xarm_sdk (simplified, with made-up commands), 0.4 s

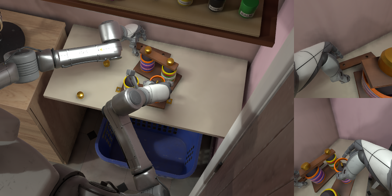R 624 -158 139, 62 31 -72, 43 -90 -3, 38, tips 12 11 134, 16 83 135, 7 47 75, -11 44 67. L 808 7 34, 3 -34 -94, -99 -10 0, 46, tips 12 -8 134, 17 -93 136, 7 -47 80, -11 -44 71. Base. Camera 13 -385 1287, 41 18 -89, 44 -90 2
right.set_servo_cartesian([623.6, -158.3, 139.2, -177.7, -43.8, 23.7])
right.set_gripper_position(310)
right.move_thumb(12.1, 11.2, 133.8)
right.move_index(16.1, 83.2, 135.2)
right.move_middle(6.9, 47.2, 75.5)
right.move_ring(-10.7, 44.3, 67.4)
left.set_servo_cartesian([807.9, 6.6, 34.4, 179.9, -20.0, -84.0])
left.set_gripper_position(373)
left.move_thumb(11.6, -8.1, 133.9)
left.move_index(16.6, -93.0, 135.7)
left.move_middle(6.6, -46.6, 80.1)
left.move_ring(-10.7, -43.5, 71.3)
base.move(0.0, 0.0, 0.0)

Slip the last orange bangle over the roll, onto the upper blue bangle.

right.set_servo_cartesian([623.6, -158.8, 105.0, -177.7, -43.9, 23.7])
right.set_gripper_position(281)
right.move_thumb(11.1, 14.1, 133.8)
right.move_index(16.2, 80.8, 135.1)
right.move_middle(6.9, 47.2, 75.4)
right.move_ring(-10.7, 44.4, 67.3)
left.set_servo_cartesian([808.1, 6.5, 34.4, 179.9, -19.9, -84.0])
left.set_gripper_position(377)
left.move_thumb(11.4, -7.5, 133.9)
left.move_index(16.7, -93.2, 135.7)
left.move_middle(6.7, -46.6, 79.4)
left.move_ring(-10.7, -43.5, 70.8)
base.move(0.0, 0.1, 0.0)
